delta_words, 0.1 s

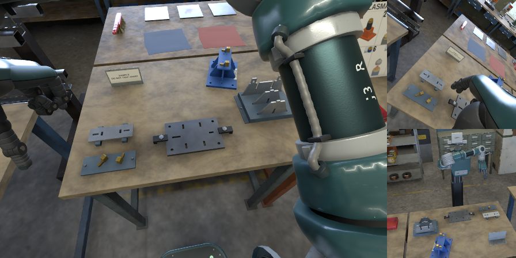R -235 227 167, -1 99 -10, -14 10 99, 96, tips 15 -12 123, 23 106 124, 6 106 125, -10 40 66, -21 39 60. Base. Head -10 54. Camera 555, 0 81 59, 100 0 0

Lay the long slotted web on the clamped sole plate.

R right 6 down 8 away 3 tipnear 9 cw 3 tipleft 2t500500500i500500500m500500500r500500500l500500500 B500500500 E500500
